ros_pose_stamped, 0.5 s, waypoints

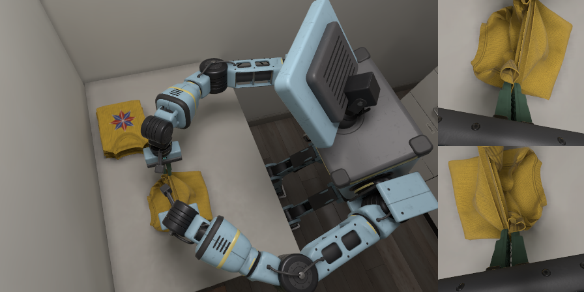R 631 -86 114, -1 26 -97, 100 -1 -1, 4. L 629 67 118, 0 -28 -96, -100 0 0, 3. Base. Camera 646 291 1053, -21 -40 -89, -95 30 8
right_pose: {position: {x: 0.6314, y: -0.0860, z: 0.1143}, orientation: {x: -0.705, y: -0.698, z: -0.090, w: 0.094}}
right_gripper: {position: 0.0042}
left_pose: {position: {x: 0.6292, y: 0.0673, z: 0.1182}, orientation: {x: 0.701, y: -0.699, z: 0.097, w: 0.100}}
left_gripper: {position: 0.0032}
base: {forward: 0.0000, left: 0.0000, turn_left: 0.000}

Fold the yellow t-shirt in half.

right_pose: {position: {x: 0.6664, y: -0.0879, z: 0.0588}, orientation: {x: -0.705, y: -0.698, z: -0.091, w: 0.092}}
right_gripper: {position: 0.0000}
left_pose: {position: {x: 0.6666, y: 0.0671, z: 0.0633}, orientation: {x: 0.702, y: -0.699, z: 0.098, w: 0.097}}
left_gripper: {position: 0.0000}
